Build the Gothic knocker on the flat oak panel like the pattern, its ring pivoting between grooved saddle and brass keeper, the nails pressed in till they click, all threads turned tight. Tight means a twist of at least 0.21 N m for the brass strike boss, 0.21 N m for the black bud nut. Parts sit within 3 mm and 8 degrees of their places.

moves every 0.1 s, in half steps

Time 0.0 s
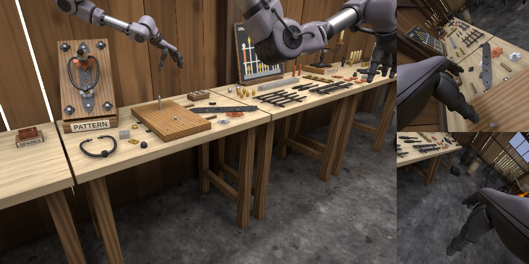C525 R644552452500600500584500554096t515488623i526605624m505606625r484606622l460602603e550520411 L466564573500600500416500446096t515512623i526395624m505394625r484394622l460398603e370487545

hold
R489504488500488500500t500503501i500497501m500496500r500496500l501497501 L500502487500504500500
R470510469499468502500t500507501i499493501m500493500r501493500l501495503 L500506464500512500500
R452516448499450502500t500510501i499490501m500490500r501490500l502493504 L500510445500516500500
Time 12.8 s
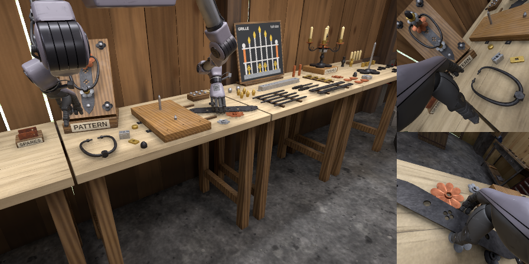C525 R531622578510599506502506400058t515509625i524581626m505583625r486582622l468566609e527535531 L382588472500600500506500400096t515512623i526395624m505394625r484394622l460398603e431516390

R498496504496500498500m500495500l501496500
R499492502496500500500t500501500i500499500m500499500l499506501
R500490504493500501500t500514499i499493499m500497499r500498500l497513500
R502490505491500500500t501527495i499486498m500494498r500497499
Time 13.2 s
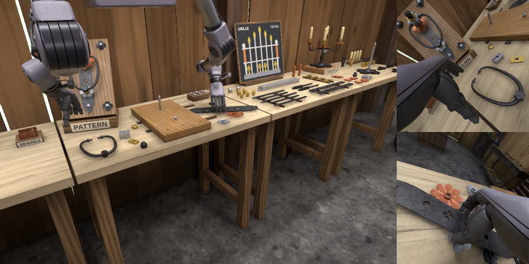C525 R531621578510599503502503400057t515509625i524581626m505581625r486582622l468567610e525535533 L381588472500600500506500400096t515512623i526395624m505394625r484394622l460398603e431516390

R501490503489500499500t502536492i499482497m500491498r500495499l499506499
R501492498491500500500t503529492r500495499l500501500
R501494498494500499500t502521494i499487498m500489499r500496500l501497500
R500496500t501511496i499489498m500489499r500497500l501494500
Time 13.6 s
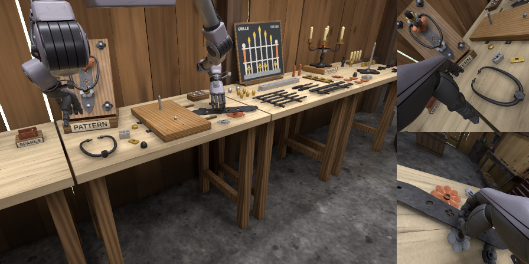C525 R531619578510599496502496400005t517546617i522561623m505570623r487576621l466575609e523534536 L382588472500600500506500400096t515512623i526395624m505394625r484394622l460398603e431516390

R499498502498500499500t498480508i501508503m500502502r500501501
Rt498481508i501508503m500504502r500498501l500498500
Rt498487506i500504502m500502502r500496501l501497500
Rt499500502i500497501m500496501l501495500
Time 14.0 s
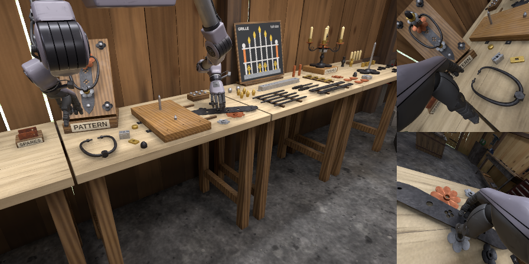C525 R531619579510599495502495400022t515531624i522566625m505569625r487574622l467570609e523534536 L382588472500600500506500400096t515512623i526395624m505394625r484394622l460398603e431516390

Rt500504500i500496500r500494500
Rt500504500i500495500m500495500r501494500l501496500
Rt500505500i499494500m500494500r501494500l501496500
Rm500494500r501494500l501496500
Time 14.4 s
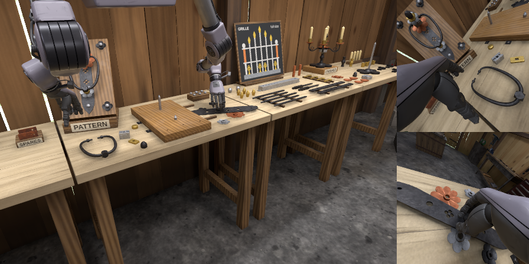C525 R531619579510599495502495400011t515536624i522560625m505563626r487567622l468564609e523534536 L382588472500600500506500400096t515512623i526395624m505394625r484394622l460398603e431516390

Rt500504500i499495500m500494500r501494500l501496500
Rt500504500i499494500m500494500r501494500l501496500
R500494500t500504500i499494500m500494500r501494500l501496500
R500478500t500504500m500494500r501494499l501496500
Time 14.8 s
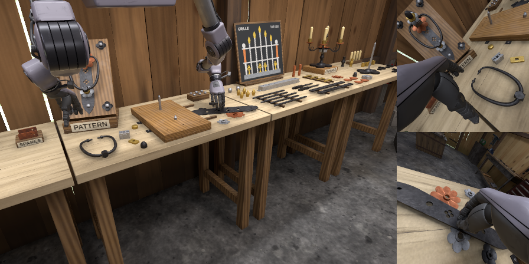C525 R531618579510599495502495400000t515540625i521553626m505556626r488560622l469559609e523534536 L381588472500600500506500400096t515512623i526395624m505394625r484394622l460398603e431516390

R500464500t500505499i500496499m500498499r501493499l501495500
R500458500t502518493i499489495m500496497r501493500l501494500
R500466500t503524490i499486494m500494497
R501484498t502516494i499490496m500496499
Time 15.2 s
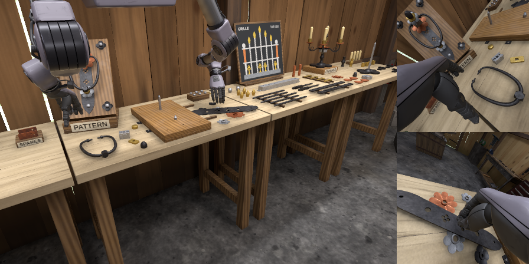C525 R531611579510599495502495400000t514544624i521552626m505552624r489552622l470554609e530532534 L382588472500600500506500400096t515512623i526395624m505394625r484394622l460398603e431516390

Rt502505498i500496498m500499500
R500500500t501501499i500497499m500501500
Rt501501499m500500499
hold
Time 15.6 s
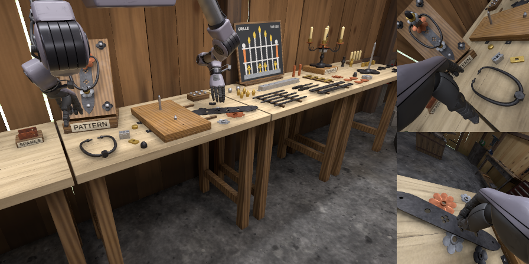C525 R531610579510599495502495400000t514543624i521553626m505553625r489551622l471552609e530532534 L382588472500600500506500400096t515512623i526395624m505394625r484394622l460398603e431516390

Rm500499500
Rt500499500i500503501m500498499
Rt500484503i502518504m500490489r500495495l501497499
Rt498466503i503534503m500486470r501484476l503486489
Rt498459501i504545498m500491461r500485456l504480469
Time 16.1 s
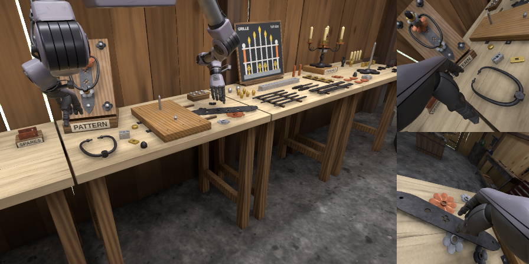C525 R531610579510599495502495400012t514529626i522569629m505542612r489543615l472547607e530532534 L382588472500600500506500400096t515512623i526395624m505394625r484394622l460398603e431516390

Rt501462497m500501463r499495454l502488457
Rt502473496i502521496r499503471l500499465
Ri501510497m500503491l499504482
Rm500501497r500502496
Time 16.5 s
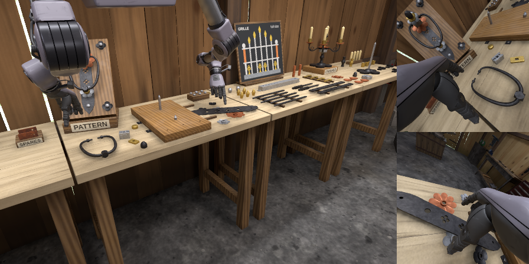C525 R531610579510599495502495400070t515489623i526604625m505543575r489538569l473536562e530532534 L382588472500600500506500400096t515512623i526395624m505394625r484394622l460398603e431516390

Rr500502497l500502497
hold
hold
hold
B495497500
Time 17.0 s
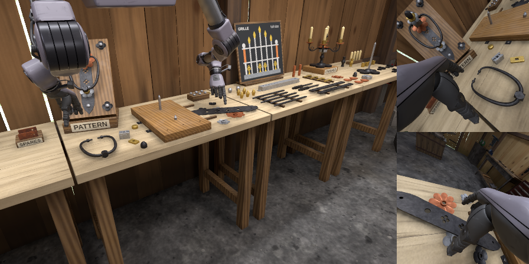C525 R531610579510599495502495400072t515487623i526605625m505544574r489540566l473538560e530532534 L382588472500600500506500400096t515512623i526395624m505394625r484394622l460398603e431516390

B486491500
B476484500
B467478500
B459473500
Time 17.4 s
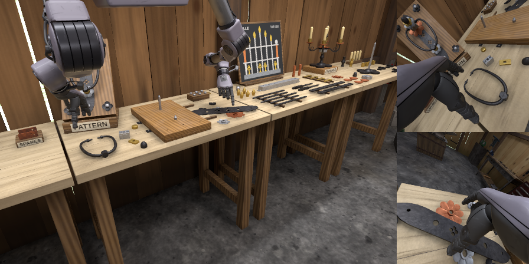C525 R543610573510599495502495400072t515487623i526605625m505544574r489540566l473538560e540532529 L394588467500600500506500400096t515512623i526395624m505394625r484394622l460398603e441516385

B453470500
B449467500
B446465500
B444463500
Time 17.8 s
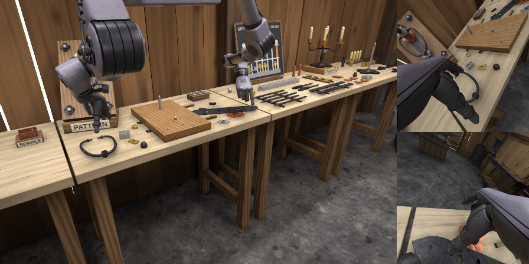C525 R567610562510599495502495400072t515487623i526605625m505544574r489540566l473538560e563532518 L418588455500600500506500400096t515512623i526395624m505394625r484394622l460398603e464516374

B444463500
B447465500
B451468500
B457472500
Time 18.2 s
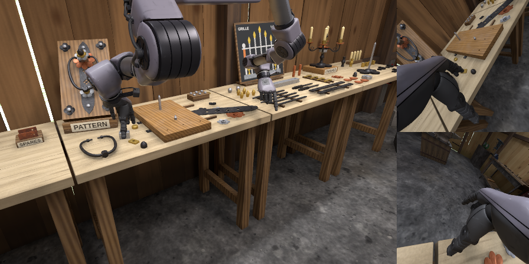C525 R592610550510599495502495400072t515487623i526605624m505544574r489540566l473538560e588532507 L443588444500600500506500400096t515512623i526395624m505394625r484394622l460398603e489516363

B465478500
B474483501
B482488501
B492495500
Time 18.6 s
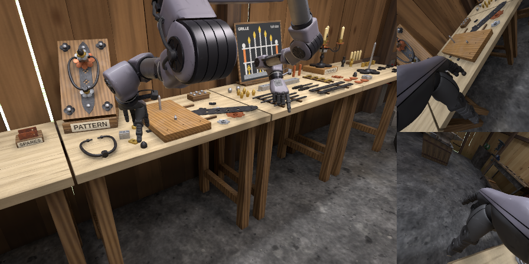C525 R603610545510599495502495400072t515487623i526605624m505544574r489540566l473538560e602532501 L454588439500600500506500400096t515512623i526395624m505394625r484394622l460398603e502516357

hold
hold
hold
hold
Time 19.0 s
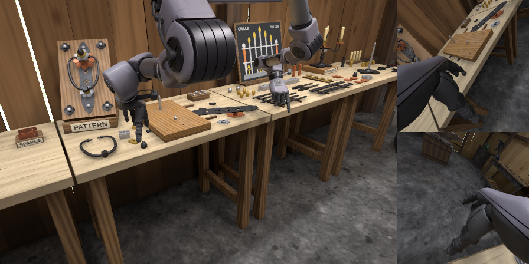C525 R602610545510599495502495400072t515487623i526605624m505544574r489540566l473538560e602532500 L453588439500600500506500400096t515512623i526395624m505394625r484394622l460398603e503516356

hold
hold
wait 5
R495494506500514500500t500508501i499493501
R489488513499530502500t500512501i499489501
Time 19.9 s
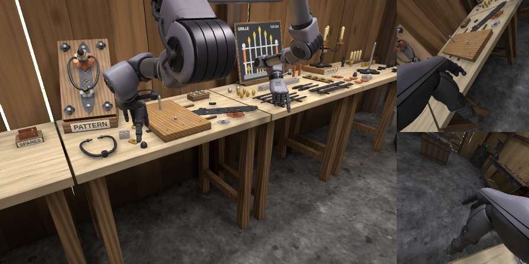C525 R602609546510599495498495400070t515489623i526603625m505544574r489540566l473538560e602531501 L453588439500600500506500400096t515512623i526395624m505394625r484394622l460398603e503516356

R486486520499548502500t500514501i499488501
R481490524499560502500t500512497i499489498
R479494525499564502500t500507498i499491495
R478494525498566504500t501506494i500495496
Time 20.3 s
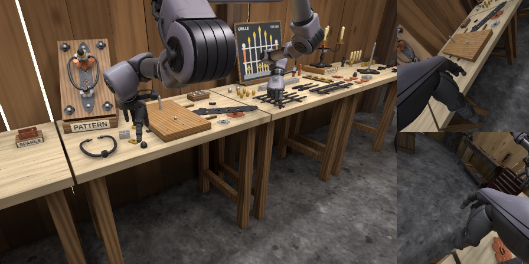C525 R599607550507599491465494407047t515504623i524589625m505544574r489540566l473538560e605527507 L453588439500600500506500400096t515512623i526395624m505394625r484394622l460398603e503516356

R478494525500568504500t500503498i500498499
R478496525501566503500t500509499i499493500m500500499r500500499l500500499
R479500523501566503500t500500498i500499498m500499500r500500499l500500499
R479500525501566503500t500505499i499495499m500500499
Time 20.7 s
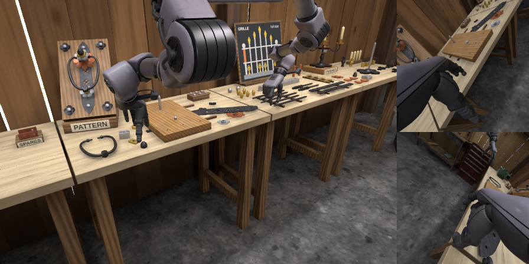C525 R593607556499599489421493439036t515512620i524581622m505544574r489540566l473538559e611522509 L453588439500600500506500400096t515512623i526395624m505394625r484394622l460398603e503516356

R479500525503566504500t501511498i500490499m500500497r500500497l500500498
R478500522503566504500t500497499i500502498m500500501r500500501l500500501
R478502522503568504500r500500501
R478502522503566504500m500500502
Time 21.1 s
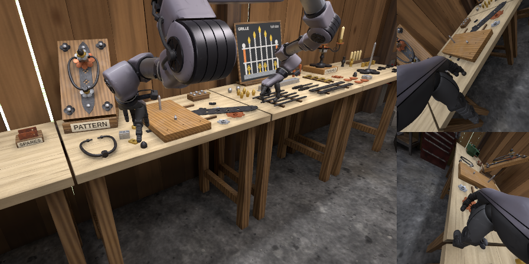C525 R588607561493599492402492484035t515512618i524581619m505543574r489540565l473538559e619518505 L453588439500600500506500400096t515512623i526395624m505394625r484394622l460398603e503516356

R478502522504566502500
R478502522504566502500t500499500i500501500
R478504522504566502500
R476506521504568502500
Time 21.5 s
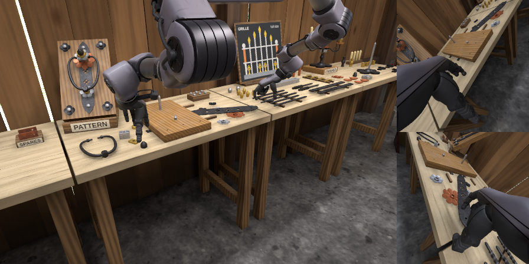C525 R583607566489599497406491532041t515508618i524584619m505543574r489540566l473538560e625515498 L453588439500600500506500400096t515512623i526395624m505394625r484394622l460398603e503516356

R475508519504566500500
R474506521504566500500
R474506521506564501500
R476506521507560499500
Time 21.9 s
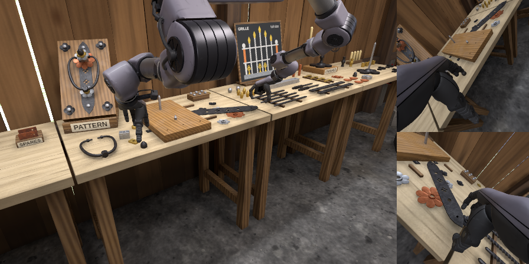C525 R579608571489599504432490572041t515508618i524584619m505543574r489540566l473538560e623521487 L453588439500600500506500400096t515512623i526395624m505394625r484394622l460398603e503516356

R474506521505558498500
R474506521505558498500
R476512521504562497500
R474516521504564497500
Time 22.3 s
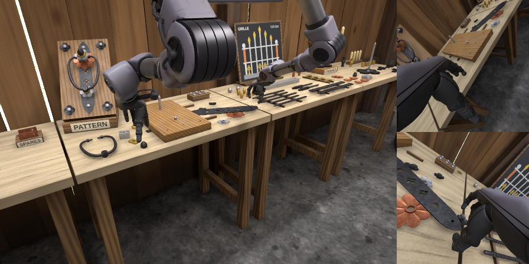C525 R574610576493599509469489594041t515508618i524584619m505543574r489540566l473538560e609533478 L453588439500600500506500400096t515512623i526395624m505394625r484394622l460398603e503516356

R474520521504556496500
R481524515504542496500
R488520510504526497500
hold
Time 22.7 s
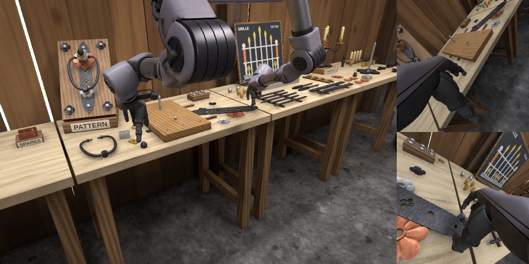C525 R570615580498599513501487599041t515508618i524584619m505543574r489540566l473538560e595540477 L453588439500600500506500400096t515512623i526395624m505394625r484394622l460398603e503516356

hold
hold
hold
R497520496496502498500t500502500i500498500
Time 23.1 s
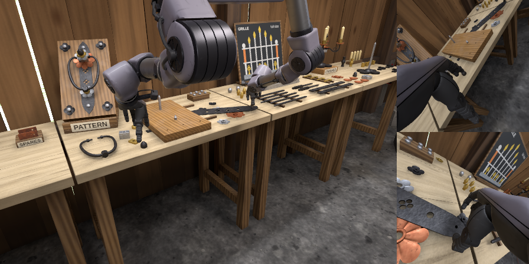C525 R570615580498599513501487599041t515508618i524584619m505543574r489540566l473538560e594540477 L453588439500600500506500400096t515512623i526395624m505394625r484394622l460398603e503516356

R497536496494504499500t500507499i499493499m500500499r500500499l500500499
R496538498t500502500i500498500m500501500r500500501
R500528500t500506499i499494499m500500499r500500499
R500522500t501511499i500490498m500500497r500500497l500500497
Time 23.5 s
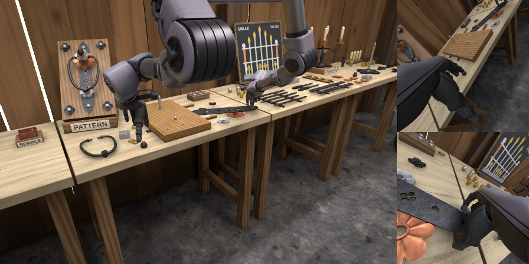C525 R570622579499599510503490599035t515512617i524580618m505544574r489540566l473538559e590542479 L453588439500600500506500400096t515512623i526395624m505394625r484394622l460398603e503516356

R498518499t501513498i499487497r500500497
R498516499t501508499i500492498m500500497r500500497
R500512500t501503499i500497499m500500497r500500497l500500498
Rm500500497l500500498
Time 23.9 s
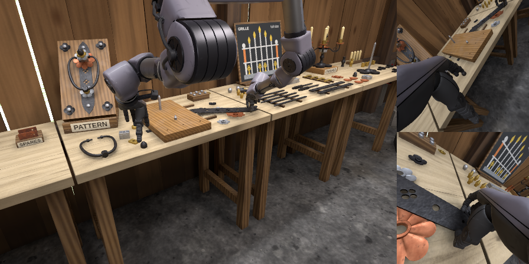C525 R569624579499599511503489599029t515516616i523576617m505544570r489540562l473538556e588542480 L453588439500600500506500400096t515512623i526395624m505394625r484394622l460398603e503516356

Ri500497499m500500497r500500497l500500498
Rt501502500i500498499m500500497r500501497l500501498
Rt501500500i500500499m500500497l500501498
hold
R499504497i500500501m500500501r500499501l500499500
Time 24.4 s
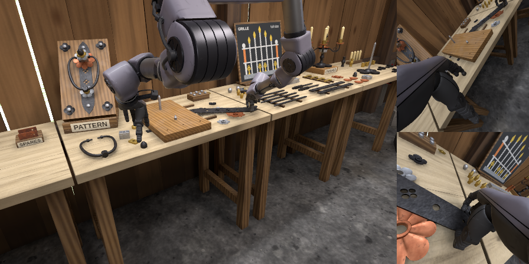C525 R569624579499599510503490599030t515516615i523577616m505544566r488541558l473539553e588542480 L453588439500600500506500400096t515512623i526395624m505394625r484394622l460398603e503516356

R499500497t500500501m500500502l500499501
R501498498t500499502i500500502
R500496500t500499503i500500503l500500501
Rt500499503i500501503
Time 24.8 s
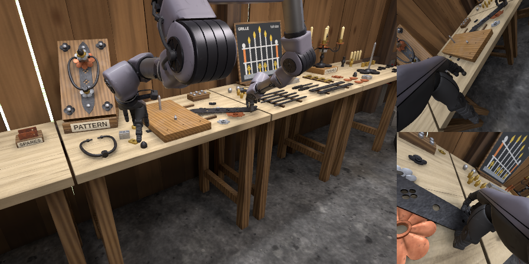C525 R569624579499599510503490599031t515515617i523577618m505544567r489540559l473538554e589542480 L453588439500600500506500400096t515512623i526395624m505394625r484394622l460398603e503516356

Rt500498503i500501503
hold
Ri500501501
hold
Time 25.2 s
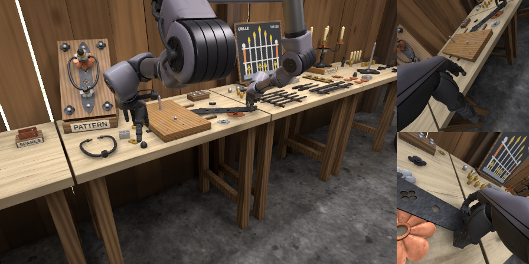C525 R569623580499599511503489599032t514515619i524579621m505544567r489540559l473538554e589542480 L453588439500600500506500400096t515512623i526395624m505394625r484394622l460398603e503516356

Rt500498500
hold
R502500496
R502498496t500497500
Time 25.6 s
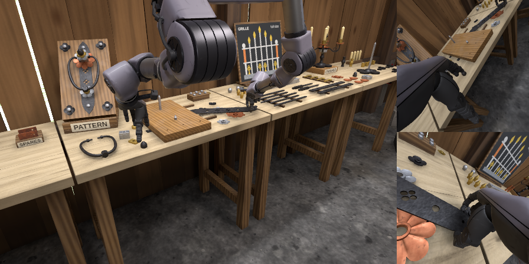C525 R569623580499599510503490599033t514514619i524580621m505544567r489540559l473538554e589542480 L453588439500600500506500400096t515512623i526395624m505394625r484394622l460398603e503516356

R501498498t500499500i500499500
hold
Rt500501500i500498500
hold
Rt501496499i501506500m500500507r500500507l500500505
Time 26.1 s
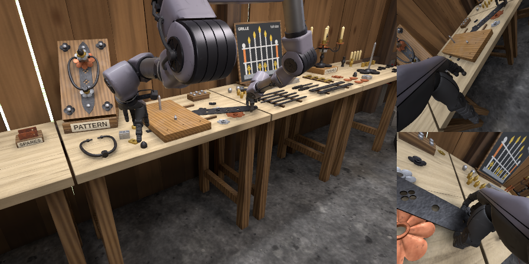C525 R570623579499599510503490599034t514513619i524579621m505544567r489540559l473538554e589542480 L453588439500600500506500400096t515512623i526395624m505394625r484394622l460398603e503516356

R500504500t501499501i500501500
R500508500t501509500i499491498m500500503r500501503l500500502
R500510500t501521498i498479495m500500497r500501497l500500498
R498514499t502523496i499480494m500500497r500500497
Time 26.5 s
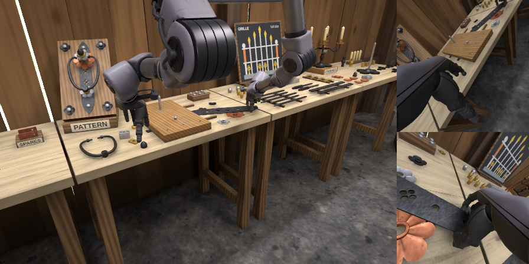C525 R569623579499599510503490599033t515513619i523577620m505544572r489540564l473538557e589542480 L453588439500600500506500400096t515512623i526395624m505394625r484394622l460398603e503516356

Ri499483495m500500497r500500497l500500498
Rm500500497r500500497l500500498
Rt502520497l500500498
Rm500500497r500501497l500500498
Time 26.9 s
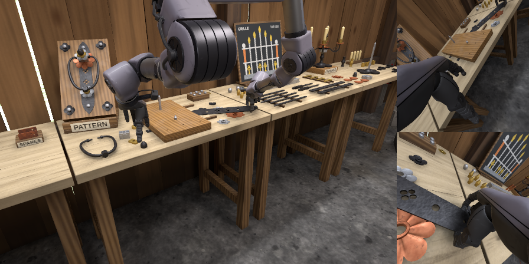C525 R569623579499600509503491600031t514514619i523577619m505544567r489540559l473538554e589542480 L454588439500600500506500400096t515512623i526395624m505394625r484394622l460398603e503516356

Rm500500497r500501497l500501498
R500506500
R500500500m500500497r500501498l500501498
R499490502503500495500
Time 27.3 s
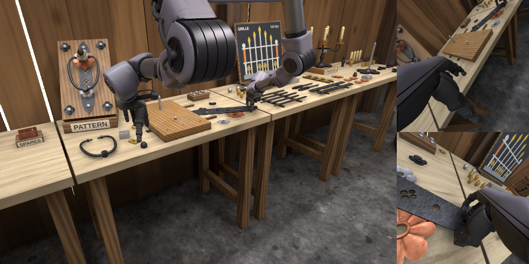C525 R569623579499600509503491600030t514516620i523578620m505544564r488542556l473539552e589542480 L453588439500600500506500400096t515512623i526395624m505394625r484394622l460398603e503516356

R496478503503500490500
R496468504499500488500m500501499r500501499l500501499
R496464504495500488500
R495462506488500487500i498480494l500501499
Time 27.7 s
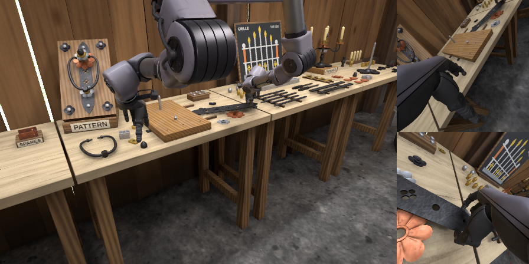C525 R569617579508600506503494600030t514517620i524579620m505545563r488543555l472540551e589542479 L453588439500600500506500400096t515512623i526395624m505394625r484394622l460398603e503516356

R494464508486498488500
R495470515487496491500
R497478523490494493500
R501486534494490495500
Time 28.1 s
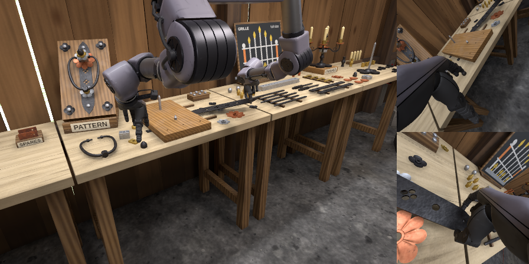C525 R568612582514599498500502600030t514518621i524580620m505545563r488543555l472540550e587542484 L453588439500600500506500400096t515512623i526395624m505394625r484394622l460398603e503516356

R503490539497488496500
R504494542501488498500
R502496541500488500500
R501504538500486500500t501508494i500493494
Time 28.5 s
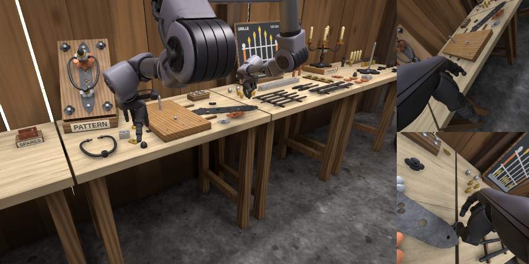C525 R569611591515599498490503599004t516533616i522559614m505545563r488543555l472540550e586541492 L453588439500600500506500400096t515512623i526395624m505394625r484394622l460398603e503516356

R499504538500486500500t501509484i500493487
R500502527500490500500t498476503i499491496m500499512r500497511l501498509
R500502513t498474504i499496501
Rt499478502i500500504
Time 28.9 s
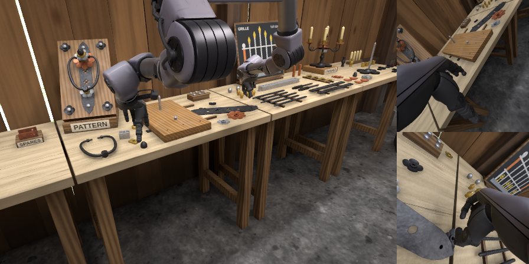C525 R569612596515599499484503599017t515516615i521552609m505543573r489540565l473538558e585540497 L453588439500600500506500400096t515512623i526395624m505394625r484394622l460398603e503516356

Rt500496494i500499501
R500500500i500498500
Rt500504497
Rt500504499
